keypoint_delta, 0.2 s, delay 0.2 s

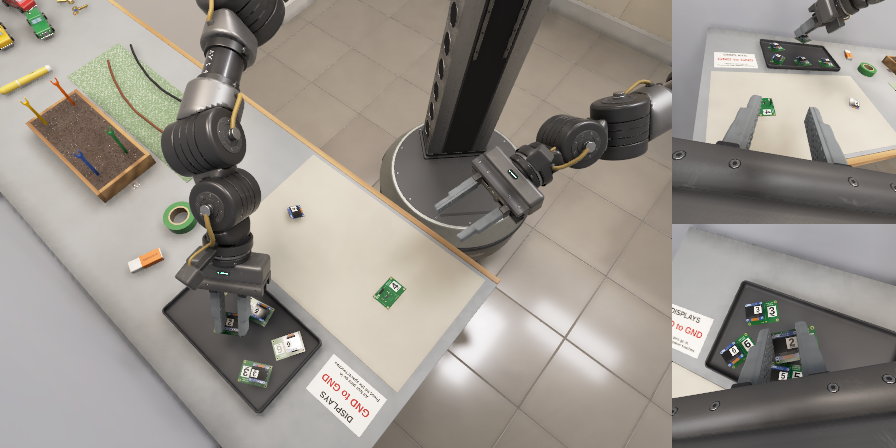R -189 656 160, -10 78 -62, -99 0 15, 26. L 158 606 308, -83 33 -46, -49 -1 87, 48. Camera 1556, -4 89 45, 100 4 0

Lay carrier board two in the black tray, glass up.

R483529489464499504514498498 L500500500
